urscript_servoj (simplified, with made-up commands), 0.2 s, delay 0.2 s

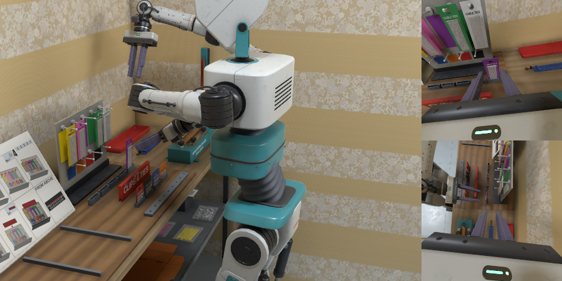R joints 113 26 -102 41 -52 98 -73, 598 -206 1166, -2 41 -91, 100 3 0, 26. L joints 85 -15 -116 90 33 -97 124, 503 -91 928, 86 12 -50, 14 -99 0, 48. Torso joints 393. Base. Camera -508 1488 1623, 39 -85 -34, -91 -42 1
right: servoj([1.9660, 0.4597, -1.7831, 0.7084, -0.9012, 1.7144, -1.2790])
right: rq_move(203)
left: servoj([1.4920, -0.2617, -2.0275, 1.5715, 0.5777, -1.6906, 2.1640])
left: rq_move(159)
set_torso([0.393])
set_base([0.000, 0.000, 0.0000])

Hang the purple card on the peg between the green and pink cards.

right: servoj([1.9662, 0.4605, -1.7830, 0.7094, -0.9012, 1.7142, -1.2787])
left: servoj([1.4641, -0.2482, -2.0516, 1.4916, 0.5456, -1.6127, 2.1372])
set_base([0.000, 0.000, 0.0004])
